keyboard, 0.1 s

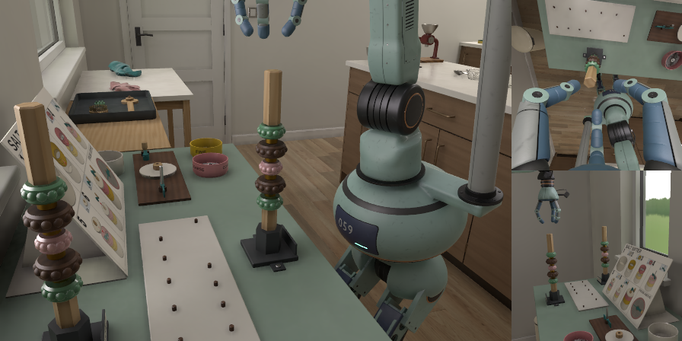R 18 45 737, 0 100 -1, 13 1 99, 57, tips 0 -36 146, 31 18 147, -31 18 146. Camera 460, 0 37 93, 100 -1 0

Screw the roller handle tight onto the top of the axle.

> a2 r2 w3
